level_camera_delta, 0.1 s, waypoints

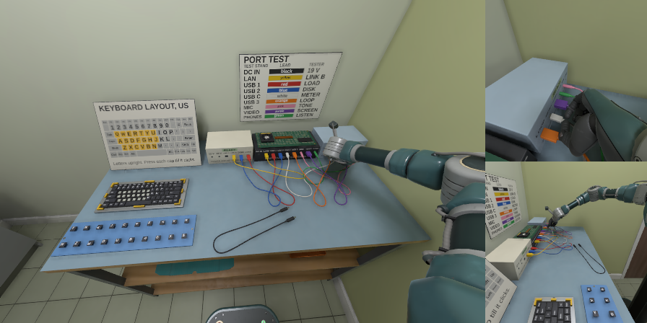R 433 530 559, -1 83 55, 100 -1 3, 0, tips 18 38 106, 19 56 108, 6 43 75, -10 40 67, -21 39 59. Base. Head -4 45. Camera 572, 0 71 70, 100 0 0

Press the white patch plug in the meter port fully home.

R498505502500499502501t500500500i500500500m500500500r500500500l501500499 B500500500 E501500
